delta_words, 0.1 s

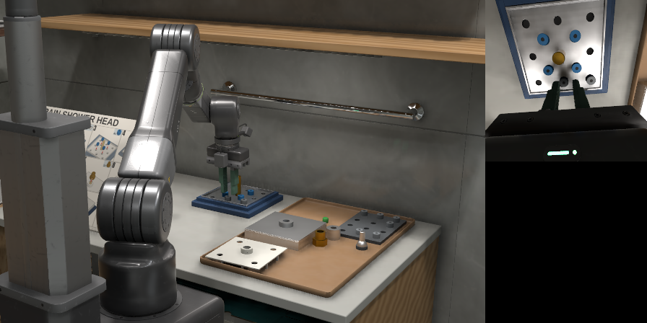R -32 619 1912, 4 100 6, 85 0 -53, 22. Base. Camera 677, 0 27 96, 100 -1 0

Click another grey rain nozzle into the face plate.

R right 28 up 15 near 19 tipaway 0 open 6 B500500500
